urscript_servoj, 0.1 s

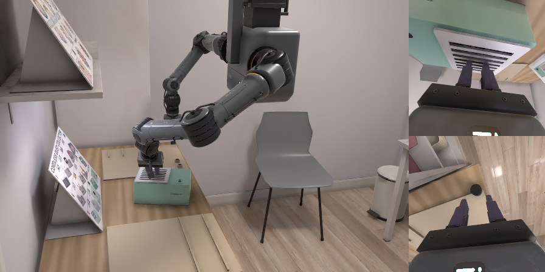R joints 76 89 -123 105 -43 -11 21, 253 -518 877, 0 0 -100, -99 16 0, 42. L joints 65 29 -94 90 -50 5 39, 420 -7 936, -16 -56 -82, 96 -28 0, 24. Torso joints 633. Base. Camera 582 1425 1653, -24 -90 -36, -97 24 2
servoj([1.3184, 1.5483, -2.1530, 1.8390, -0.7565, -0.1999, 0.3628]) # right
rq_move(142) # right
servoj([1.1285, 0.5027, -1.6393, 1.5740, -0.8721, 0.0841, 0.6809]) # left
rq_move(191) # left
set_torso([0.633])
set_base([0.000, 0.000, 0.0000])

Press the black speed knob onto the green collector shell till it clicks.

servoj([1.3189, 1.5505, -2.1524, 1.8395, -0.7582, -0.1999, 0.3612]) # right
servoj([1.1188, 0.4919, -1.6468, 1.5543, -0.8663, 0.0801, 0.6707]) # left
set_base([0.000, 0.000, -0.0002])
